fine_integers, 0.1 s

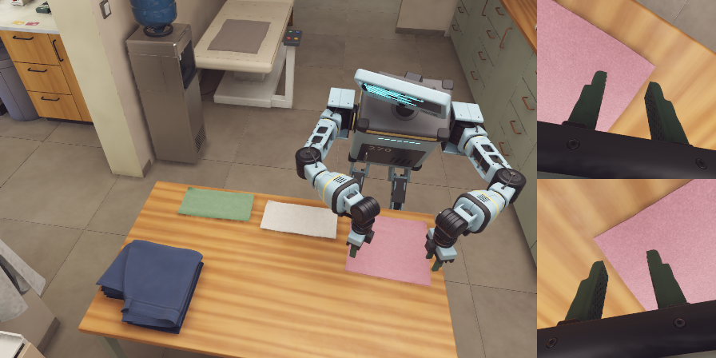R 625 -117 888, -1 1 -100, -95 32 1, 40. L 624 143 890, 0 1 -100, 95 32 0, 40. Base. Camera 1504 -236 2033, -70 -16 -69, -22 98 0
62503,-11700,88801,18240,-25544,-167,4024,62430,14295,88991,-18251,-25489,-23,3965,0,0,0

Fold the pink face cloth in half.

64269,-11801,88501,18017,-25703,-168,4024,64189,14187,88791,-18040,-25666,-154,3965,6,-13,0
